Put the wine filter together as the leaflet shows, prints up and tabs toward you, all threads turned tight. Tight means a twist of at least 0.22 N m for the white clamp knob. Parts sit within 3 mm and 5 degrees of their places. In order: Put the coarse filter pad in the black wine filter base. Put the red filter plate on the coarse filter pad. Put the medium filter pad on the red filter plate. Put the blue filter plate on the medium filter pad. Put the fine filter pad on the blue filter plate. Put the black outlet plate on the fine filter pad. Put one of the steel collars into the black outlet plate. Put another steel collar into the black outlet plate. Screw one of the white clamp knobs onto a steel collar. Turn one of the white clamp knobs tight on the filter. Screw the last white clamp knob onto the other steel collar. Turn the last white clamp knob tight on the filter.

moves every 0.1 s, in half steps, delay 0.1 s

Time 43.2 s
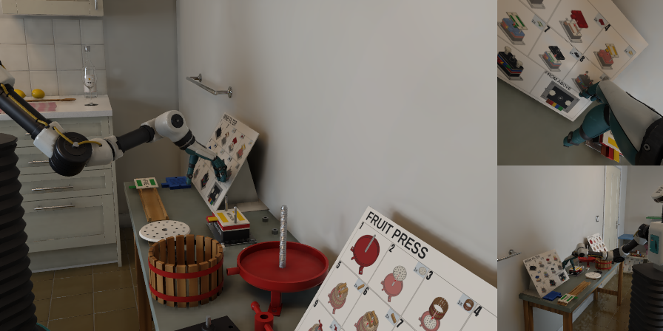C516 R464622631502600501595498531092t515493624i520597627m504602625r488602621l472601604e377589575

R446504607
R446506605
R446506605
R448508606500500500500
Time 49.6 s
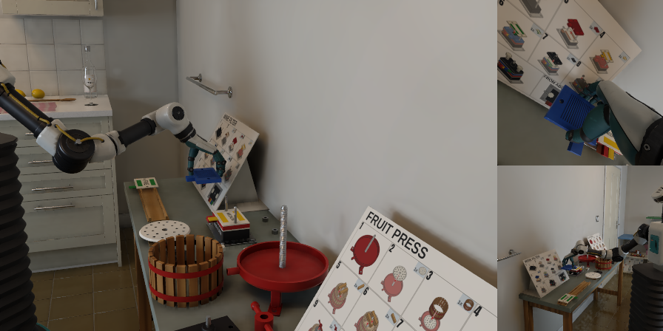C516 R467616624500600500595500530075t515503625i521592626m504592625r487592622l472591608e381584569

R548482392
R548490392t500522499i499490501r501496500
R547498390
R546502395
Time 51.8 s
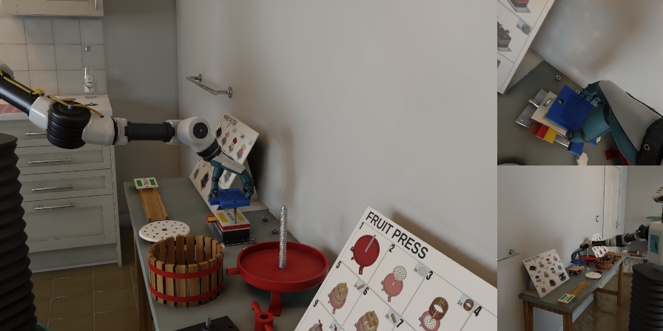C516 R489618578500600500595500530075t515503625i521592626m504592625r488592622l472591608e389560544

R494500530
R495502517
R495502503
R494502499
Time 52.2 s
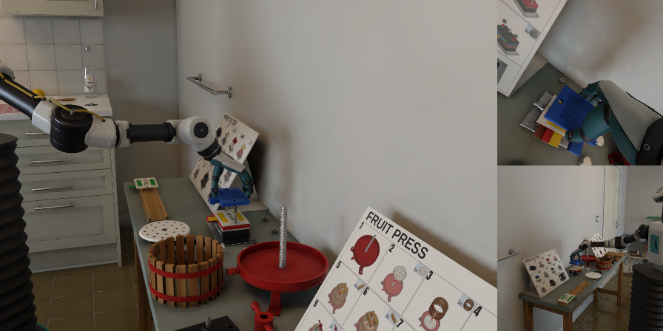C516 R488619583500600499595501532075t516503625i521593626m504592625r488592622l472591608e389564547

R496502499
R496502501
R496502501
R496504499
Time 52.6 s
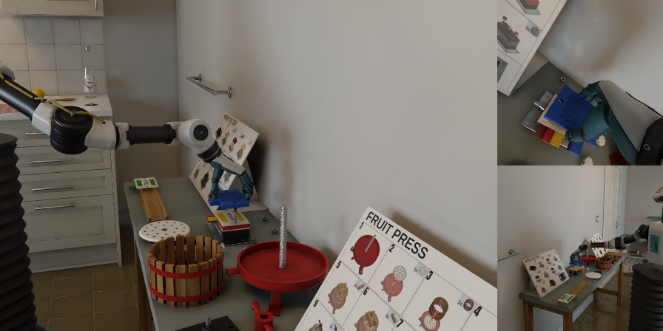C516 R488620583500600499595500532075t516503625i521593626m504592625r488592622l472591608e389565548

R496502499
Rt499522499i500490501m500492499
hold
hold
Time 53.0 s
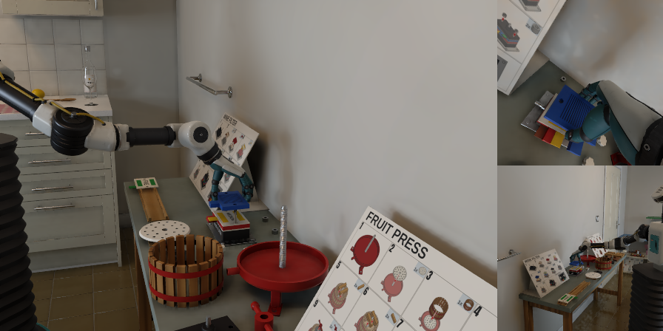C516 R488622582500600499595500532075t516503625i521593626m504592625r488592622l472591608e388566549

R496506499
R496516499500498500500
R496528501
R498530500
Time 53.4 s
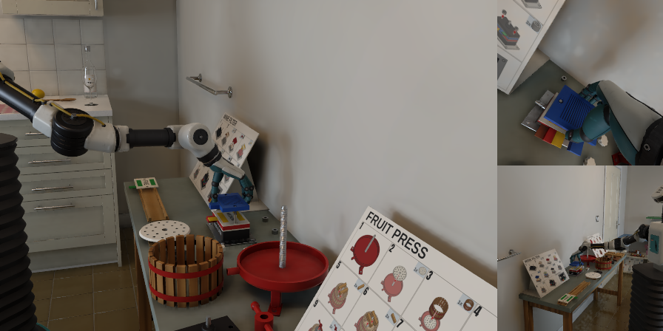C516 R488624582500600499595500532075t516503625i521593626m504592625r488592621l472591608e388567550

R496530501
R496524499
R494518499
R496510499
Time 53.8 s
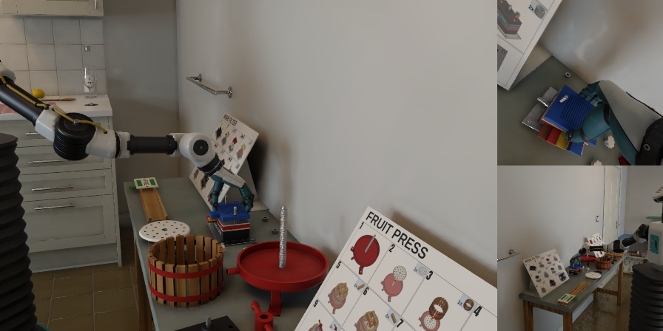C516 R488631582500600500595501533075t516503625i521593626m504592625r488592621l472591608e388571555

R496504501
hold
hold
hold
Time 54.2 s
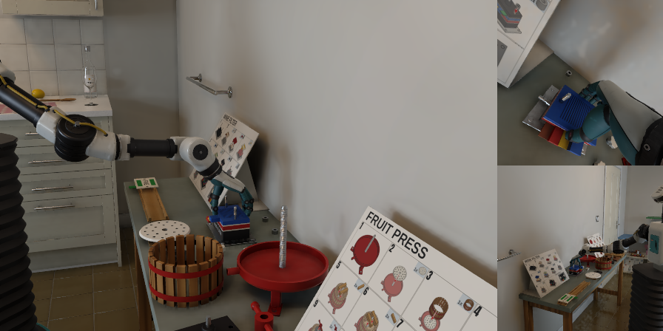C516 R488633583500600499595500533076t516502625i521593626m504592625r488592621l472591608e388572556

Rt499511500i500495500m500496500r500498500
Rt500499500i500499500m500499500r500499500
Rt500498500i500502500m500502500r500502500l500502500
Rt500497500i500504500m500505500r500505500l500504499
Rt500494500i500504501m500509500r500510500l500510496
Rt500494500i500506500m500507500r500507500l500509496
Rr500504500l500506497
hold
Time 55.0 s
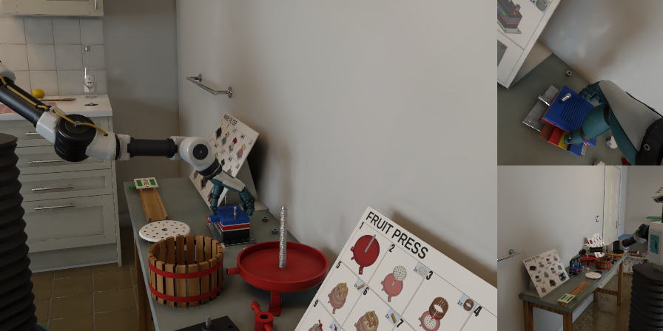C516 R488632583500600499595500533090t516495625i521599626m504600625r488601622l472599605e388572556

R494486501
R493468504
R483454516
R465454538
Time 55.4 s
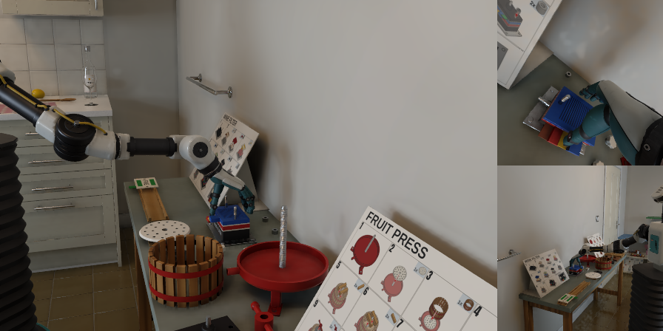C516 R488629583500600499595500533092t516493625i521600626m504601625r488601622l472601604e387570552

R447464560
R434474579
R426482588
R425486593
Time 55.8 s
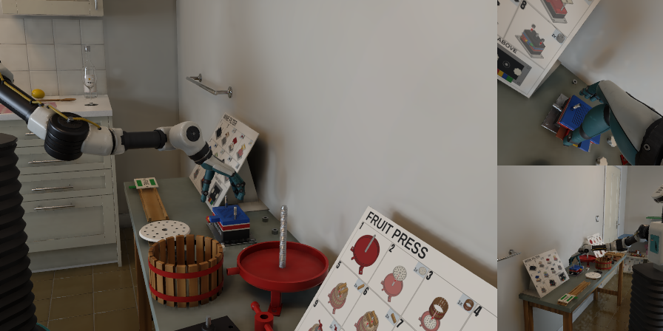C516 R478623596500600499595500532092t516493625i521601626m504601625r488601622l472601604e385569545

R425490593
R425494593
R425498593500502502500
R425502593
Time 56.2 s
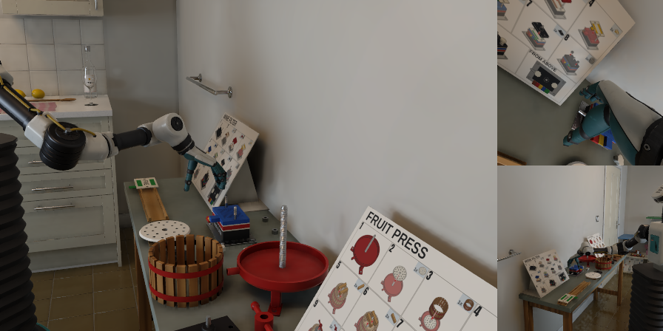C516 R465622612500600499595500532092t516493625i521601626m504601625r488601622l472601604e381577549

R427506592
R425508593
R425506593
R425506593500500500500
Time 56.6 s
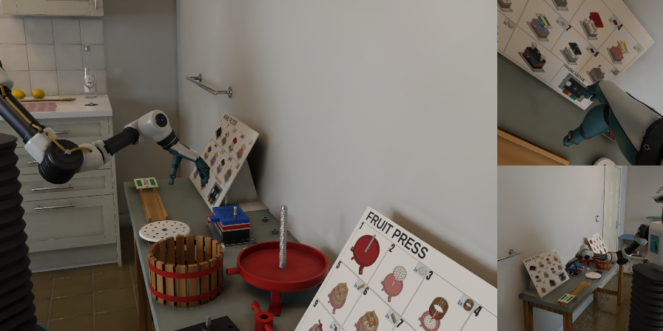C516 R450623631499600499595501531092t516493625i521601626m504601625r488601622l472601604e373592565

R425506593
R425506593
R427506592
R426508590
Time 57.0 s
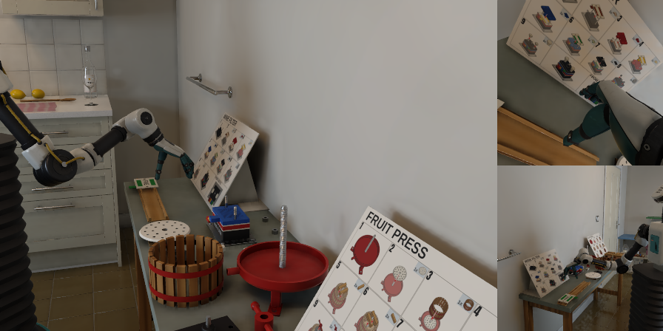C516 R434625652500600500595501531092t516493625i521601626m504601625r488601622l472601604e357602591

R425514591500502500500
R426520590
R428524590
R430526588
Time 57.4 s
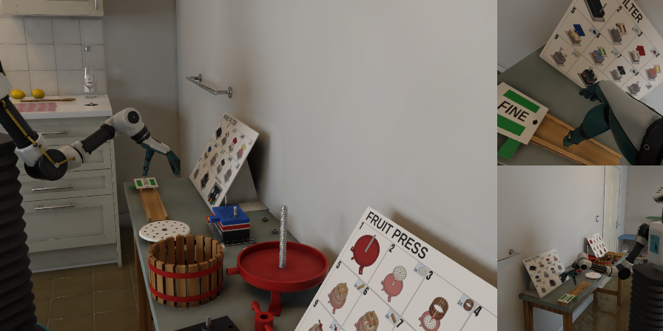C516 R419629671499600499595501530092t516493625i521601626m504601625r488601622l472601604e342603608

R433524581
R441522569
R454524554
R469526537
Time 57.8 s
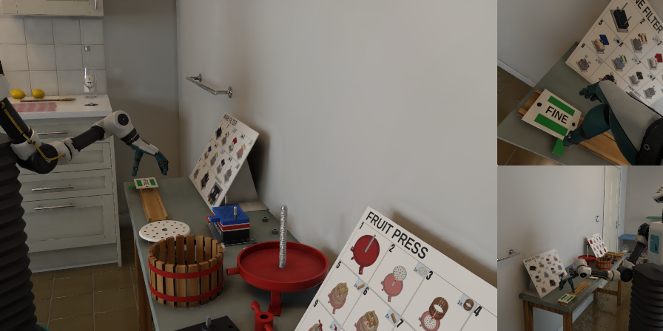C516 R407634686499600499595501530092t516493625i521601626m504601625r488601622l472601604e333600618

R484522520
R491510506
hold
hold
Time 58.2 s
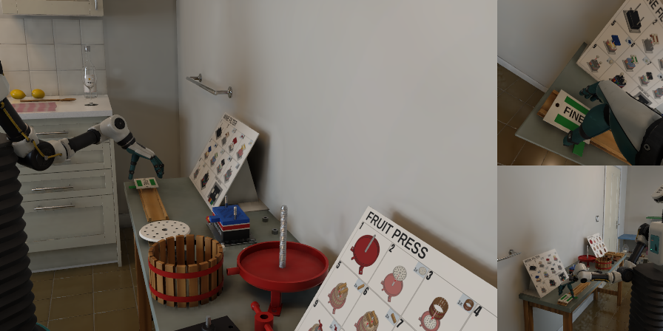C516 R404638690499600499595501530092t516493625i521601626m504601625r488601622l472601604e331600620

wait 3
R500498500
R502498500
hold
hold
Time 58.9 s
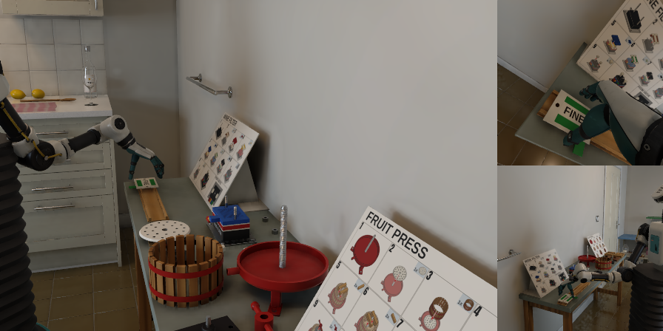C516 R404639690499600500595501530092t516493625i521601626m504601625r488601622l472601604e332600620

hold
R498504498
R498514498
R498520498
R498520498502500498500
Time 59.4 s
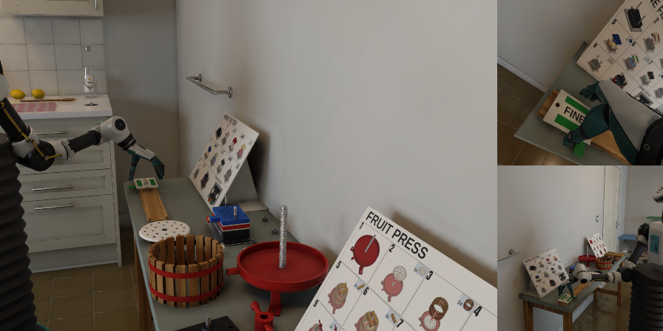C516 R404641690499600499595501530092t516493625i521601626m504601625r488601622l472601604e332600619

R498516498
R496514499
R498504500
hold
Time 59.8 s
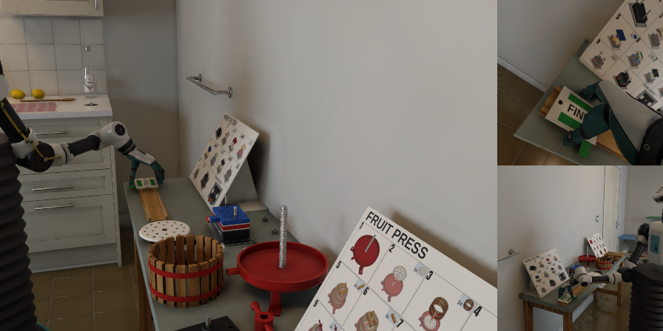C516 R404644690500600500595500530092t516493625i521601626m504601625r488601622l472601604e332600618

hold
hold
Rt499510499i500492499m500487500r500488500l500493503
hold
Rt499509499i500491499r500490500
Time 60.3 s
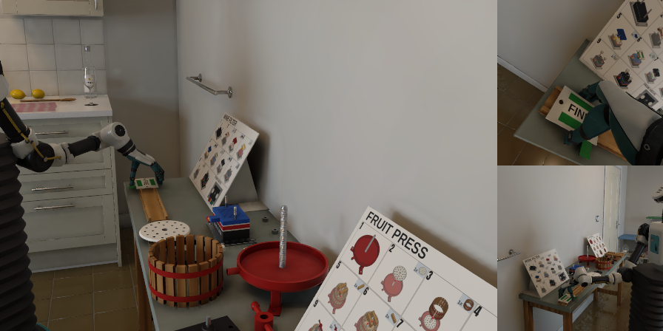C516 R404645690500600500595500530077t515500625i521593626m504592625r488592622l472596606e332600618

Rt500499500i500503500m500500501r500501500l501495502
Rt500505501i500502500m500500501r499500500
Rt500510502i500499501m500498500r500499500
Rt500512501i500495500
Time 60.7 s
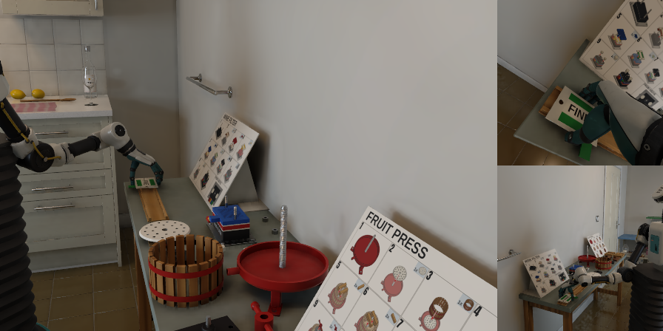C516 R404645690500600500595500530078t515500624i521594626m504593626r487592622l473592608e332600618

Ri500496501m500496499
R498490500i500495500m500494499l500499501
R498478500t499510500
R503460495
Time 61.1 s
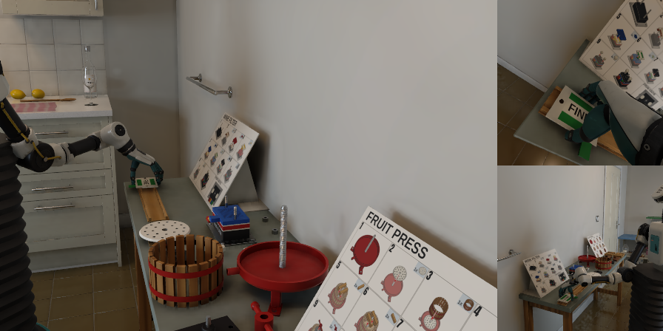C516 R404643690500600500595500530076t516502625i521593626m504592625r487592622l473591609e332600619

R512448489500496500500m500496500r500498500
R526438478500490500500
R540434467500484500500
R551430459500478500500
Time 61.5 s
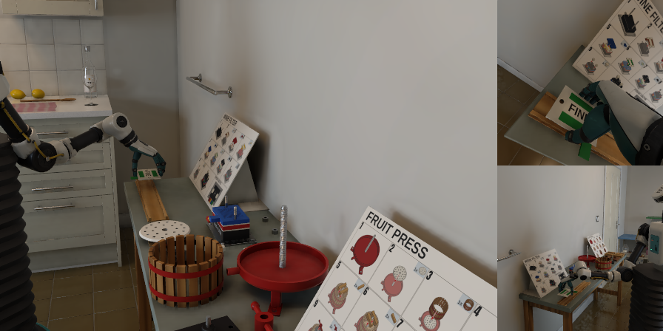C516 R408634687500600500594500535076t515502625i521593625m504592625r487592621l473590609e334600618

R558428454500474500500
R560428453500472500500
R558432456498474500500
R549440461498480500500
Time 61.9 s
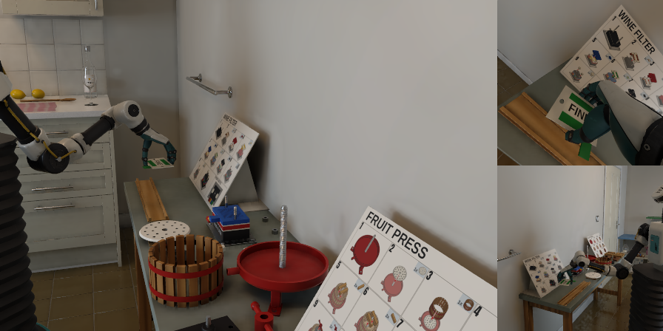C516 R420621678500600500586500551076t515502625i521593625m504592625r487592621l473590609e346600611

R540448467500486500500
R528462476500490500500
hold
R501492496
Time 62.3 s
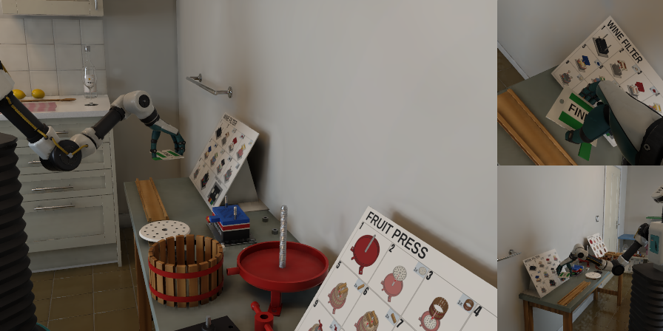C516 R428612672500600500581500559076t515502625i521593625m504592625r487592621l473590609e358597605

hold
hold
B500499499
B502495492
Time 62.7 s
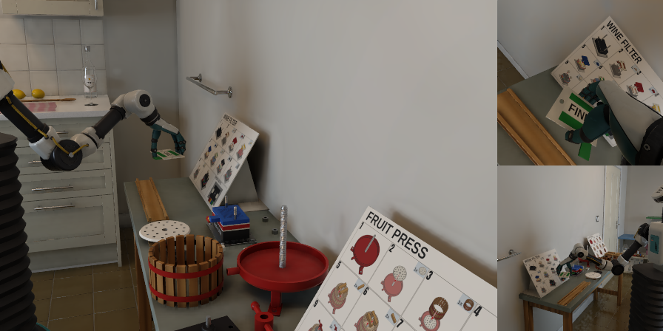C516 R428612672500600500581500559076t515502625i521593625m504592625r487592621l473590609e359597605

B506486477
B510475461
Rt498511501i500497501m501495500 B512465446
B514458435
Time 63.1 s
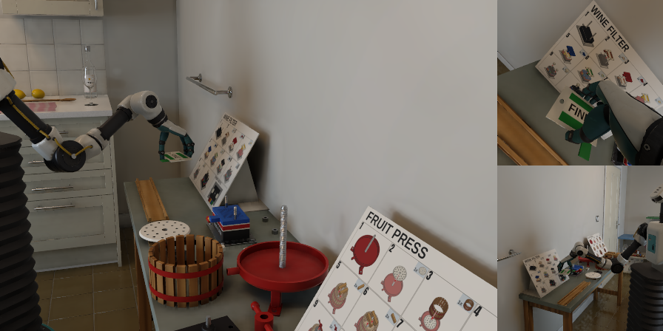C516 R443611655500600499586500550076t515502625i521593625m504592625r487592621l473590609e369597595

B516454428
R498496498502500500500 B516454427
R494494501 B515455429
B514459436
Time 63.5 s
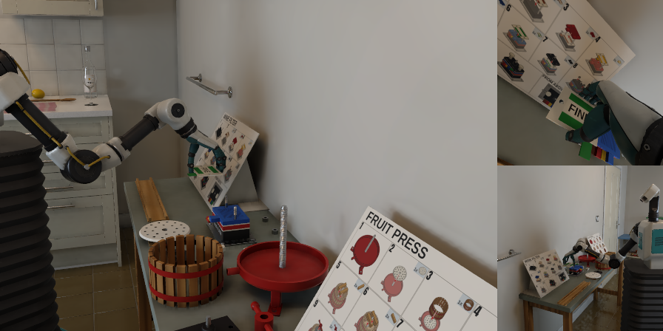C516 R470612619500600500594500534076t514502625i521593626m504592625r487592621l473590609e382597577

B512467447
B509475460
B505485476
Rt500510500
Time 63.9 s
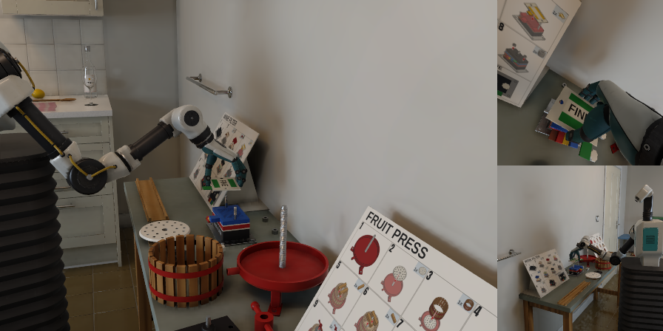C516 R484612588500600500598500520076t514502625i521593626m504592625r487592621l473590609e392597557

hold
hold
hold
hold
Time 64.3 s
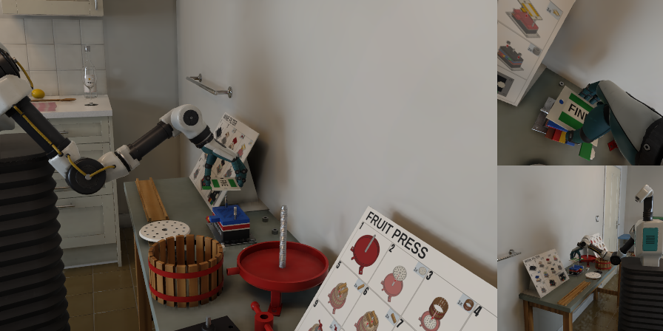C516 R483611588500600500598500520076t515502625i521593626m504592625r487592621l473590609e393597555

hold
hold
hold
Rt501510501i499496500
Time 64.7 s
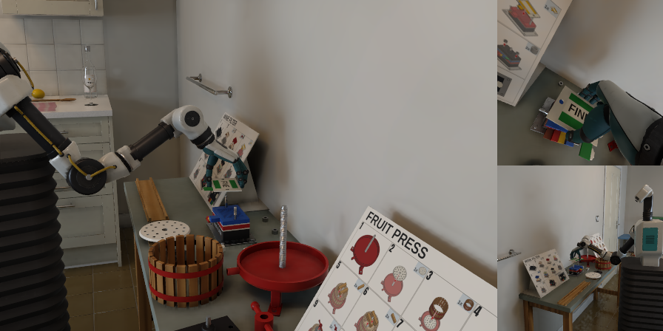C516 R484612587500600500598500520076t515502625i521593626m504592625r487592621l473590609e393597555

hold
hold
R502504491500496500500
R509514482500492498500
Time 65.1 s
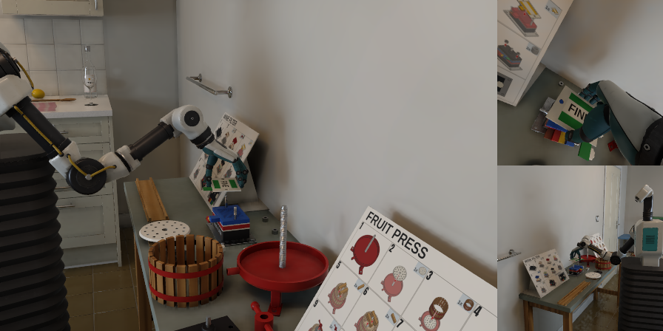C516 R484612587500600500598500521076t516502625i520593626m504592625r487592621l473590609e393597554

R514522471502486498500
R516528468502484498500
R514526471502486498500
R508524480502490498500
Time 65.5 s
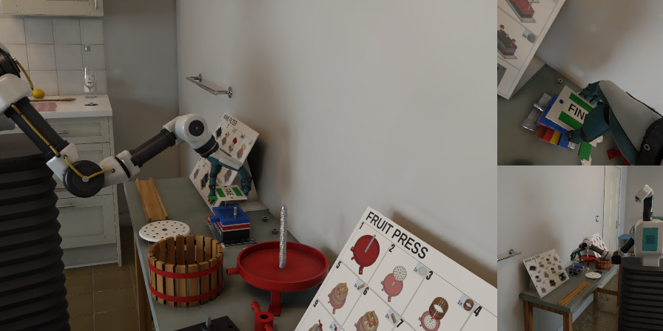C516 R487617581501600501596499529076t516502625i520593626m504592625r487592621l473590609e394597548

R504512489
Rt499511501i500497501r501497500
hold
hold
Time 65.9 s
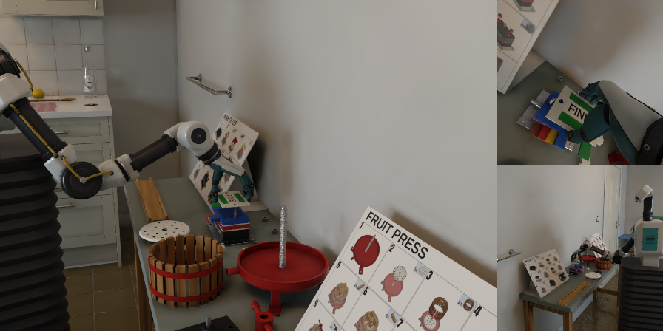C516 R489620579502600501595498532076t516502625i521593626m504592625r488592621l473590609e394597544

hold
R497500515500498500500
R495504526500496502500
R497504523
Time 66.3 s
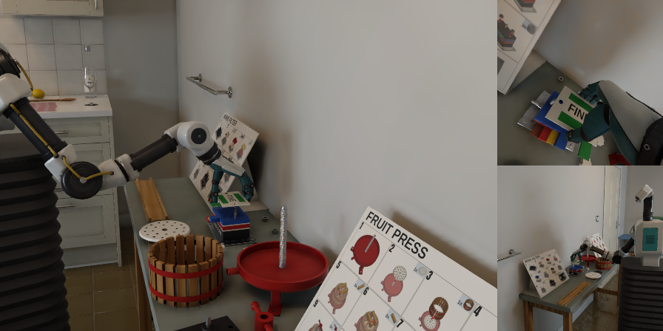C516 R489620581502600502594498533076t516502625i521593626m504592625r488592621l473590609e394597544

R498502509
R498502500
R496502499
R496502501t498511500i501497500r500497500
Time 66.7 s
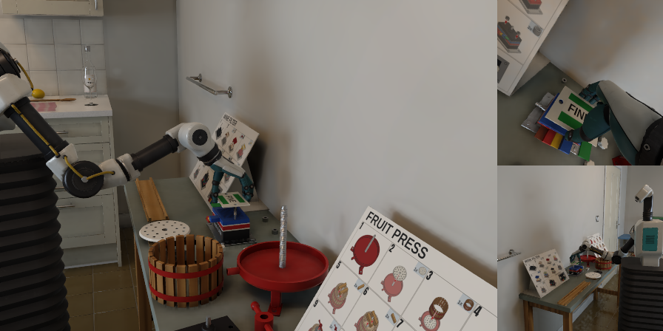C516 R488622583501600502594499534076t516502625i521593626m504592625r488592621l473590609e394597547

R498504500
R498506500
R498506500
hold
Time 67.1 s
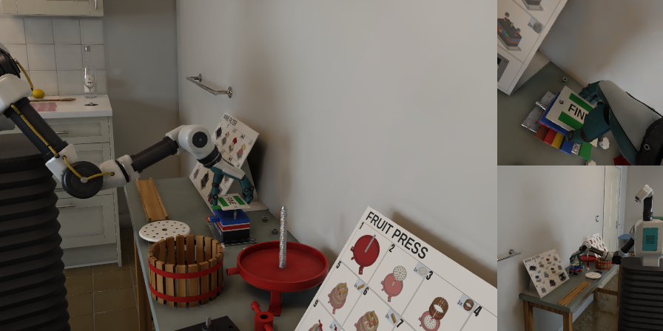C516 R488623583501600502594499534076t515502625i522593626m504592625r488592621l473590609e393597547

hold
hold
R496502501t500513500i500496500m500495500
R496508501500502500500t500515500i500495500
R496516501t500516500m500494499
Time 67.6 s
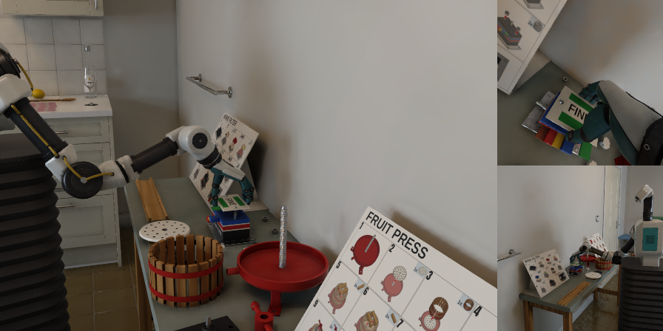C516 R488624583501600502594499534076t515502625i522593626m504592625r488592621l473590609e393598547

R498518500i499494500
R498520500m500493500r500496501l500499500
R498520500
R496516501
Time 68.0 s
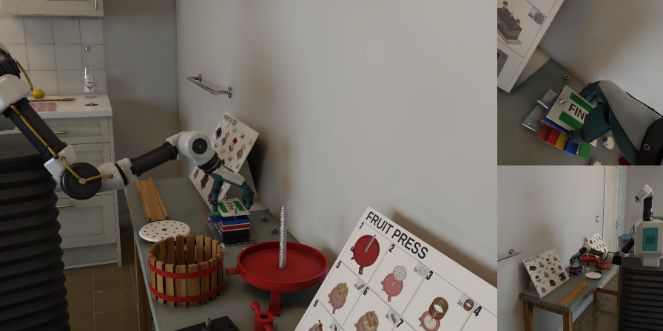C516 R488628583501600502594499533075t515502625i521593625m504592625r488592621l473590609e392598547

R496510501i500494501r500498500
hold
hold
hold
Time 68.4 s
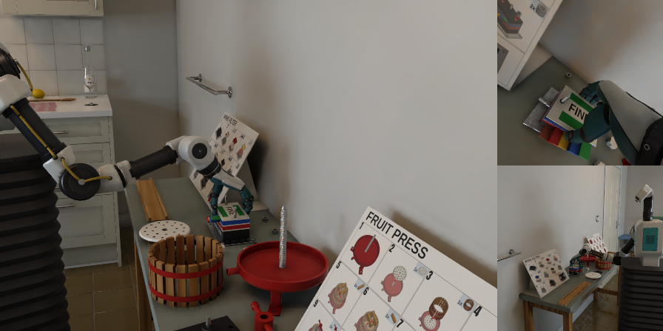C516 R488631583501600502594499533075t515502625i521593626m504592625r487592622l473589609e391599547

Rt500508501i500497501m500497500r500499500
Rt500499500i500500499m500499500r500500501
Rt500498500i500502500m500502500r500502500l500502500
R498498500t500496500i500504500m500504500r500504500l500504499
Ri500505500m500505500r500505500l500504499
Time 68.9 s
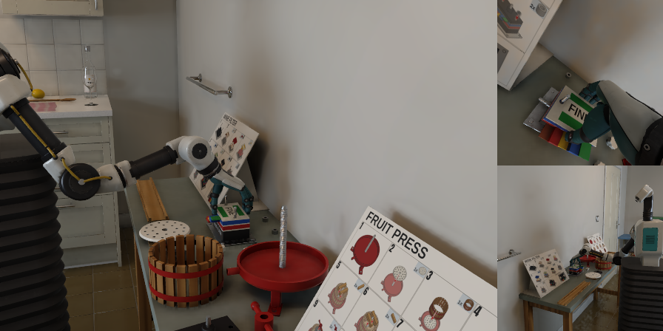C516 R488631583501600502594499533078t515500625i521593625m504593625r487593622l473590609e391599547

Rt500497500i500502500m500504500r500504500l500504499
Rt500498500i500501500r500503500l500507497
hold
R498490500
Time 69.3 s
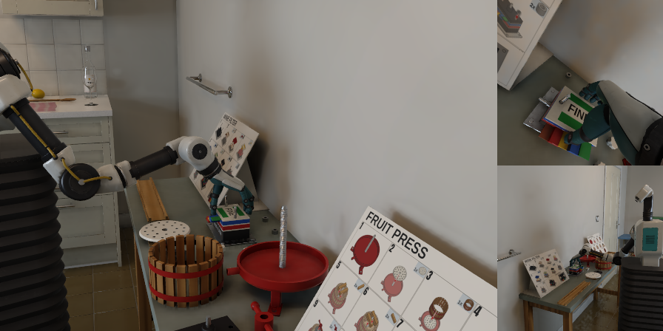C516 R488632583501600502594499533086t515496625i521598625m504598625r487598622l473594607e391599547

R498478500l500501499
R498464500
R498454500
R498450500l500499501
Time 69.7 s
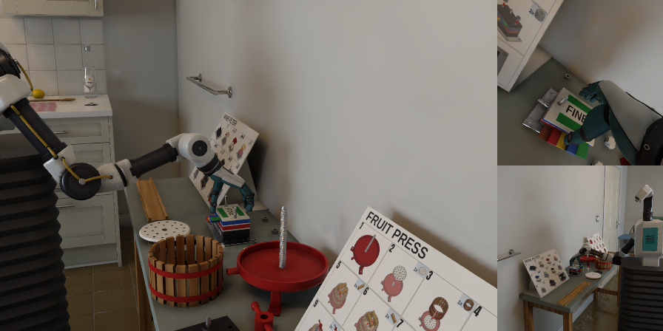C516 R488627583501600502594499533087t515496625i521598626m504598625r487599622l473598605e392598547

R498450500
R498460500
R496476501l500501500
hold
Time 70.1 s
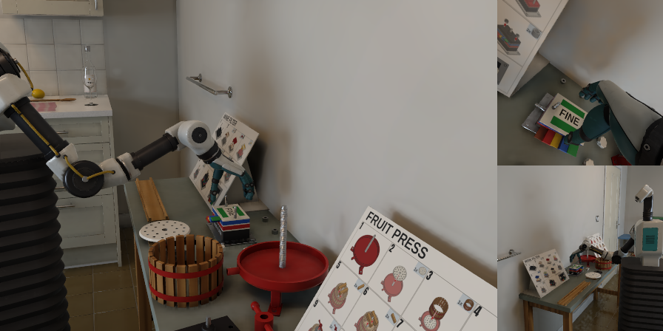C516 R488620583501600502594499533087t515496625i521598626m504598625r487599622l473598606e394597547

hold
R498498500
hold
Rt500499500i500502500m500501500r500499500
Rt500496500i501504500m501503500r500481498l500494502
Rt500494499i502506499m502506500r501454483l503465502
